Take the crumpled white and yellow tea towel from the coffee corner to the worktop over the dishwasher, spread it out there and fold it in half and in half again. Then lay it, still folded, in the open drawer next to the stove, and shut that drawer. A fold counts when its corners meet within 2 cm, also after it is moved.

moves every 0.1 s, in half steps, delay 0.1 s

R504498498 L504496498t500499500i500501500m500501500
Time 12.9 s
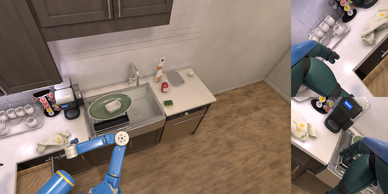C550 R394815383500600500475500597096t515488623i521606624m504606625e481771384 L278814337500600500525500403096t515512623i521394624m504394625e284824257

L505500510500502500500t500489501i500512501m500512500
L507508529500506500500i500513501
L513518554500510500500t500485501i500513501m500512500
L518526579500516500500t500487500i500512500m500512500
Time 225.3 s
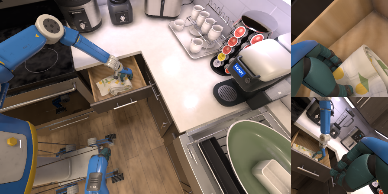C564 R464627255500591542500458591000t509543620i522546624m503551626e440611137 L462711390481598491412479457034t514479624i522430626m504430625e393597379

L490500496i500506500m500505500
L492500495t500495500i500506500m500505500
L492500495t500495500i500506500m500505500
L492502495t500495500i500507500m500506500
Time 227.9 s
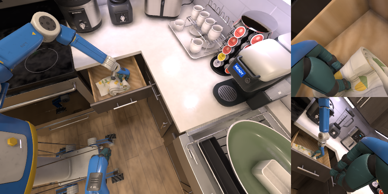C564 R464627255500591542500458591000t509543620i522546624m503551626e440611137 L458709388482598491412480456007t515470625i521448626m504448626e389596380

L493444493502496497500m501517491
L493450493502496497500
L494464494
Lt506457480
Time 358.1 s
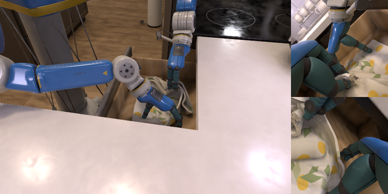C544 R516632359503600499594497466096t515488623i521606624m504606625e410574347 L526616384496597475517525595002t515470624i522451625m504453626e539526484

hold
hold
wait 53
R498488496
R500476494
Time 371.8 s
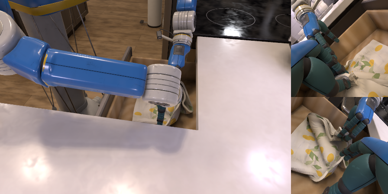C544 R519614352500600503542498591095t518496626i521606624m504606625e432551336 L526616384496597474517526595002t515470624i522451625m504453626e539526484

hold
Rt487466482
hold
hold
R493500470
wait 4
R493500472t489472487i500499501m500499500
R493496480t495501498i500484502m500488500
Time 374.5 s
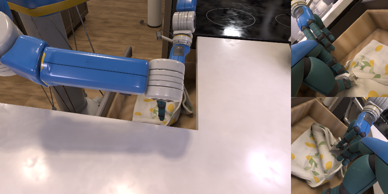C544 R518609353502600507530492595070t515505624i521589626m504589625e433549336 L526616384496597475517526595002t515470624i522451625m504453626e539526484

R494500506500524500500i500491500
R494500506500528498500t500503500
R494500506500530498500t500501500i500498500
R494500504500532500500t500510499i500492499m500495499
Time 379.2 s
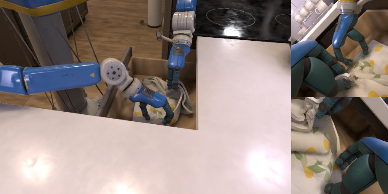C544 R512632360512599497596487476045t515517624i521577625m504576625e402576347 L526616384496597475517526595002t515470624i522451625m504453626e539526484

R504498498502500508500t500484500i500515500m500516500 L500500498
R508500498504500510500t500486500 L502500496
R508500498504500510500i500507500m500507500 L502500496
R506500498502500510500 L502500496
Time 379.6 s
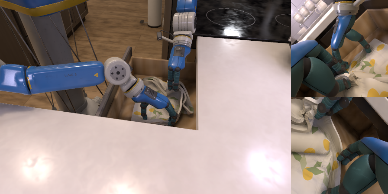C544 R513632360507600499597493476073t515503625i521591625m504591625e405575346 L526616383496597475517526595002t515470624i522451625m504453626e539525482

R506500498502500508500 L500500498
R506500498502500506500 L500498498
R508498498 L500498496
R506498498500500502500 L500500496
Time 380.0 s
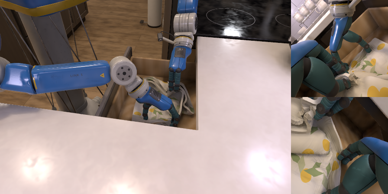C544 R514632359502600500597498476076t515501625i521592625m504592625e409573346 L527617382496597475516526595002t515470624i522451625m504453626e539524481

R504498498 L500500496
R504498498 L500500498
L500498498
L500498500
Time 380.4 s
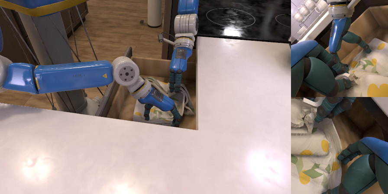C544 R516633359501600500597499476076t515501625i521592625m504592625e411573346 L527617381496597475517526595002t515470624i522451625m504453626e539524479

hold
hold
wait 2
R502498498t500488499i500512499m500513500 L498498498
R504498498t500487499i500513499m500514500 L500500496
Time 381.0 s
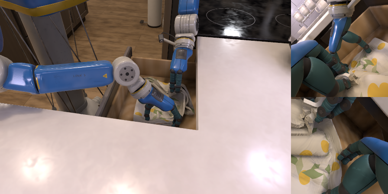C544 R516633359501600500597499476077t515501625i521593626m504592625e411573346 L527617381496597475517526595002t515470624i522451625m504453626e539523478

R506496498t500489498 L502500494
R506496498m500504500 L502500496
R506498498 L502500496
R504498498t500499500 L502500496
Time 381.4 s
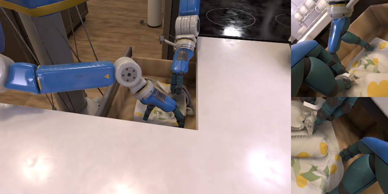C544 R517633358501600500597499476096t515489623i521605624m504606625e412573346 L528618380496597475517526595002t515470624i522451625m504453626e538523476

R504498498 L502500496
R504498498 L500500494
R504498498 L500500494
R504496498 L502500496
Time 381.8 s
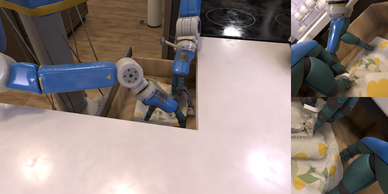C544 R518633358501600500597499476096t515488623i521605624m504606625e413573346 L529619378496597475517526595002t515470624i522451625m504453626e538522473

hold
hold
hold
R498486500t500505501i500495501m500494500
R498474500500498500500t500511501i500488501m500488500
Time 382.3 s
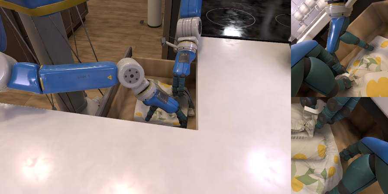C544 R519633357501600500597499476096t515488623i521605624m504606625e414573346 L529619378496597475517526595002t515470624i522451625m504453626e538522472

R498464500500496500500t500512501i500486501m500488500
R496458500500492500500t500513500i500489500m500488500
R490444496500484500500t500512500i500489500m500488500
R488434494500476500500t500512500i500489500m500488500
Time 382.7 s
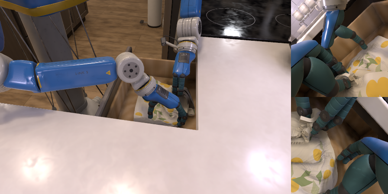C544 R519627357501600500598499479077t515501624i521591626m504593625e413570343 L529619378496597475517526595002t515470624i522451625m504453626e538522472

R488440492500472500500t500508500i500497500m500498500
R492454494502470500500t501523498i500488499m500494499
R494472496502470498500t499500500i500499500m500499500
R496484498502468498500t500513498i500489499m500492499
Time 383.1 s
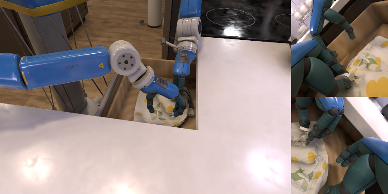C544 R517616356501600500600499497054t516515624i521582626m504584625e411563336 L529619378496597475517526595002t515470624i522451625m504453626e538522472

R496490498502468498500t499493500i500502500m500498500
R498490498502468496500t500496500
R498492498502468496500
R498490498502468496500
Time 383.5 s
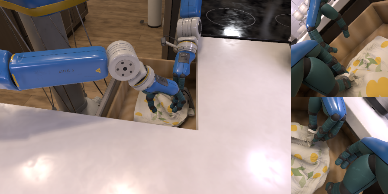C544 R516614355503600502598497519046t515518624i521577625m504579625e411558332 L529619378496597475517526595002t515470624i522451625m504453626e538522472

R498490498502468498500
R498490498502468498500
R498490496502468496500
R496492498502468496500
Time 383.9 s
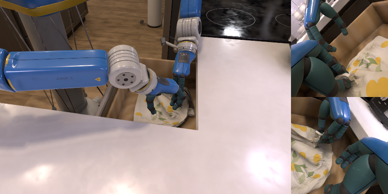C544 R516612354504600504591495541050t515515624i521579625m504579625e413554330 L529619378496597475517526595002t515470624i522451625m504453626e538522472

R498490498502468496500
R498490498502466496500
R498490498502466496500
R498492500500468496500
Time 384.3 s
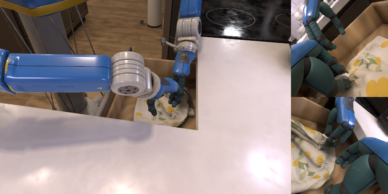C544 R516611354505600507580491560050t515515624i521579625m504580625e415554331 L529619378496597475517526595002t515470624i522451625m504453626e538522472

R498492498500468498500
R498490498502468498500
R498488498502468496500
R498490498502468496500
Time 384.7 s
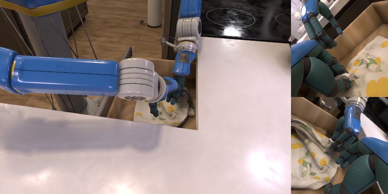C544 R516610353506599510564489576050t515515624i521579625m504580625e420553332 L529619378496597475517526595002t515470624i522451625m504453626e538522472

R498492498500468498500
R498492498500468498500
R498492500500474498500e530488505
R498492500502480498500e524488505
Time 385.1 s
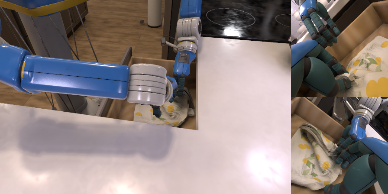C544 R516608352505599512545487588050t515515624i521579625m504580625e425553334 L529619378496597475517526595002t515470624i522451625m504453626e538522472

hold
R498496502
hold
hold
hold
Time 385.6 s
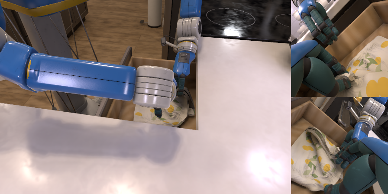C544 R516608352505599513537486592050t515515624i521579625m504580625e428551334 L529619378496597475517526595002t515470624i522451625m504453626e538522472

R494484490494498502500t500505500i500495500m500490500
R487468480490494504500
R481450465484490505500t500505500i500495500m500495500
R477440459480488507500t500504500i500495500m500497500
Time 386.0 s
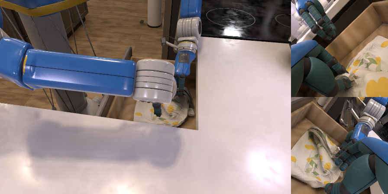C544 R514604349503600509535491593040t515518624i521575625m504571625e428549333 L529619378496597475517526595002t515470624i522451625m504453626e538522472

R473436457478488507500t500503500i500495500 Li496526485
R469440459480488507500t500503500
R471452467484490505500t500499500i500499500m500501500
R479464475488492504500t500507499i500496499m500498499
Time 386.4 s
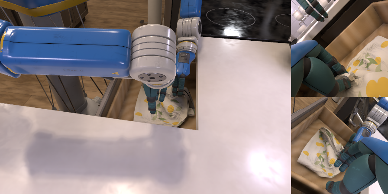C544 R509593340498600495527506596033t515522624i521570625m504570625e426540328 L529619378496597475517526595002t515470624i521451625m504453626e538522472

R488480488492494502500t500503500i500499500m500499500
R494490498t500508499i500495499m500497500
Rt500498501i500501501m500501501
Rt500498500m500501500
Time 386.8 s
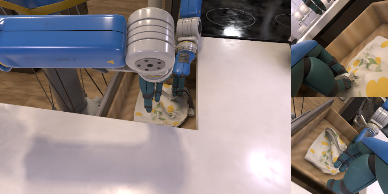C544 R507589337498599490523511597026t515527624i521567625m504568625e425537326 L529619378496597475517526595002t515470624i521451625m504453626e538522472

Rt500497501
Ri500501500
hold
R500498504 L498498502
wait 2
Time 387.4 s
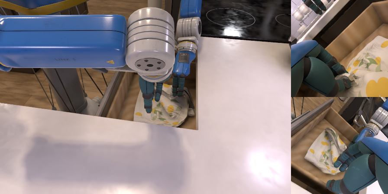C544 R507589337498599490523510597031t515524625i521569626m504570625e425537326 L529619378496597475517526595002t515470624i521451625m504453626e538522472

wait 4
L484488495504500500500
L470480487508500498500
L461476483510500496500
L459478483512500498500
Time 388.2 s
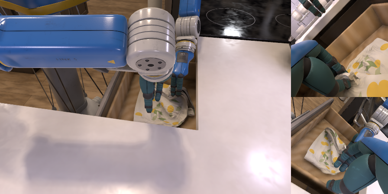C544 R507589338498599490523510597031t515524625i521569626m504570625e425537326 L527617377496597477517523596002t515470624i521451625m504453626e538521472

L457482482512500498500
L453488480512500498500
L451498482512500496500
L455502482512500496500e489506464
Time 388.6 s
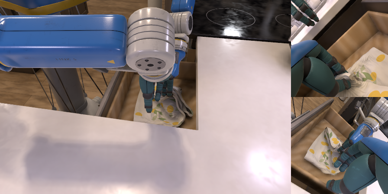C544 R507589338498599490523510597031t515524625i521569626m504570625e425537326 L519615373497599486517514598002t515470624i521451625m504453626e537525471

L455508482514500496500e486504453
L457514482514500496500i496526485
L456520486514500498500
L458524489514500498500
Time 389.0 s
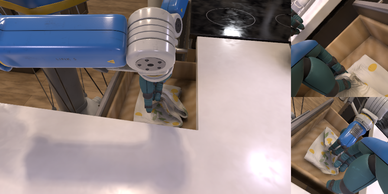C544 R507589338498599490523510597031t515524625i521569626m504570625e425537326 L510617369500600495517505598002t515470624i521452625m504453626e534527464

L462526489516500497500
L464528489514500496500t505461482
L468528491512500498500
L476528495510500498500
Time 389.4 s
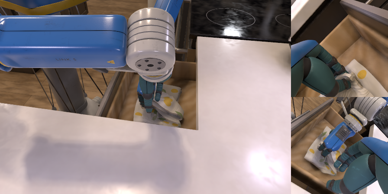C544 R507589337498599490523510597031t515524625i521569626m504570625e425537326 L502622367501600506517494598002t515470624i522452625m504454626e530529455

L488516500
hold
hold
hold
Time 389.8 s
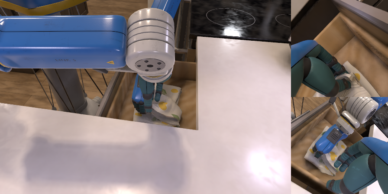C544 R507589337498599490523510597031t515524625i521569626m504570625e425537326 L499627366502599511517489598002t515470624i522452625m504454626e527532451

hold
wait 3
L496502496502500500500
L492504488504500500500
L491506484504500498500
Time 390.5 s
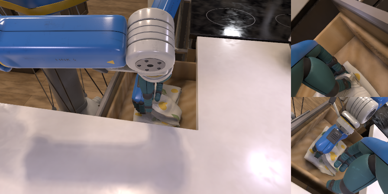C544 R507589337498599490523510597031t515524625i521569626m504570625e425537326 L499627366502599511517489598002t515470624i522452625m504454626e527532450

L493506484504500498500
hold
hold
hold
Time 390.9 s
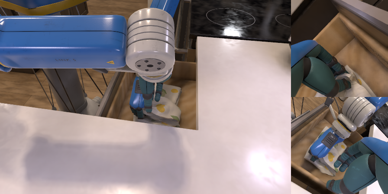C544 R507589337498599490523510597031t515524625i521569626m504570625e425537326 L498628362502599514517486598002t515470624i522452625m504454625e524533446

hold
hold
L498500500
L496504500
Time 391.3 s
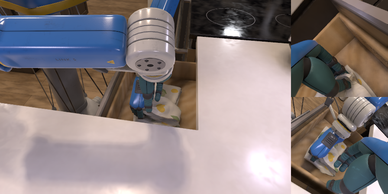C544 R507589337498599490523510597031t515524625i521569626m504570625e425537326 L498628363503599513517486598002t515470624i522452625m504454625e524533446

hold
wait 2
L500496502t504462483i496525486m501512492
Lt503471489i498515492m500504495
L500496500498500500500t501492498i500492501m500488499
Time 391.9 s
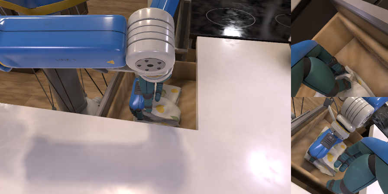C544 R507589337498599490523510597031t515524625i521569626m504570625e425537326 L498629362503599513517486598002t515470624i521452625m504454625e524533446

L498496500t500506500i500480500m500474502
L498496500496500500500t501510501i501479501m501478501
L498496500t500512501i500481498m501483500
L500496500t500507500i500491499m500495498
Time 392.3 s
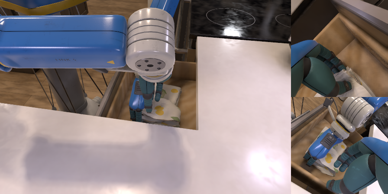C544 R507589337498599490523510597031t515524625i521569626m504570625e425537326 L497629361503599512517488598029t515475624i521432626m504430626e524534446

L498496500498500502500t500501500i500498499m500499499
L498496498496500502500i500502501
hold
L500496500496500500500
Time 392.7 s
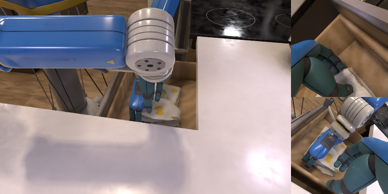C544 R507589337498599490523510597031t515524625i521569626m504570625e425537326 L497629361502599510517490598035t515478624i521428625m504428625e524534446

Lm500501501
L498496502
L498496502m500501500
hold
hold
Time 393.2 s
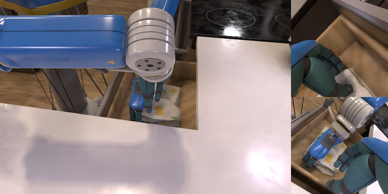C544 R507589337498599490523510597031t515524625i521569626m504570625e425537326 L497629360502600509517491598034t515478624i521429626m504429625e524534447

L498482504498500500500e504486496
L500468506
L504458510496500500500
L507458518494500502500
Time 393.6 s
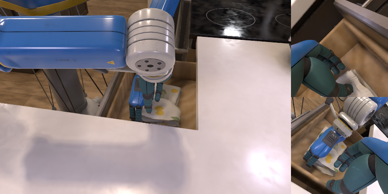C544 R507589337498599490523510597031t515524625i521569626m504570625e425537326 L497625361502600508517492598034t515478624i521429626m504429625e525532447

L517452537490500502500
L526448553488500504500
L532446565486500504500
R500498506 L536444569484500503500
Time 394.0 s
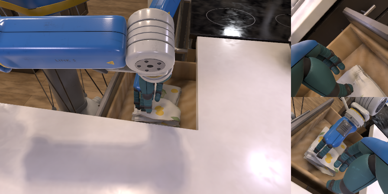C544 R507589337498599490523510597031t515524625i521569626m504570625e425537326 L502616368500600501517499599034t515478624i521429626m504429625e532528457

R498510514502500500500 L533446573482500503500
R497524526504498498500 L532450571482500503500
R497542540506496498500 L524464563486500504500
R496554550508496498500e502530512 L518476553490500502500
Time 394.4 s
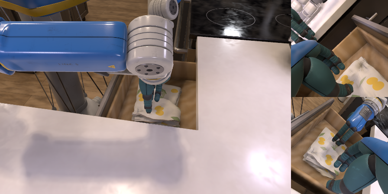C544 R507593341498600492523508597031t515524625i521569626m504570625e425539327 L508606381498599488517512598034t515478624i521429626m504429625e538524478

R496552546508496498500 L511488538492500502500
R497538536 L507492526
R497518520 L502494514
R498506508502500500500 L500496506500500500500
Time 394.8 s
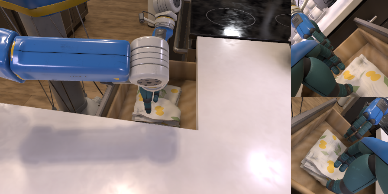C544 R506603349499600496520504598031t515524625i521569626m504570625e425544329 L511603388497599483517517597034t515478624i521429626m504429625e539523490

R498498500
hold
hold
hold
hold
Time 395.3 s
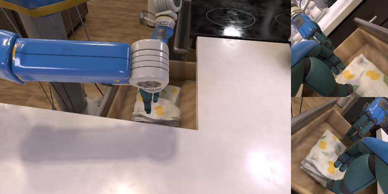C544 R506603349499600497520503598031t515524625i521569626m504570625e425545329 L511603388497599483517517597034t515478624i521429626m504429625e539523491

R498496500
L498498500
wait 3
R487506516494500500500t500505500i500495500m500496501 L501488516496500500500
R475516529488500502500 L507480530494500502500
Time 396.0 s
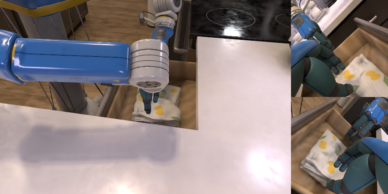C544 R506603349499600497520503598031t515524625i521569626m504570625e425545329 L511603388497599483517517597034t515478624i521429626m504429625e539523490

R463526541482500503500m500495500 L511470542492500502500
R458532547480500503500t500504499i500497499m500499499 L510468546492500502500
R462542543482500503500t500501500i500499500m500498500 L509470542492500502500
R469548535488500504500m500499500 L507478532
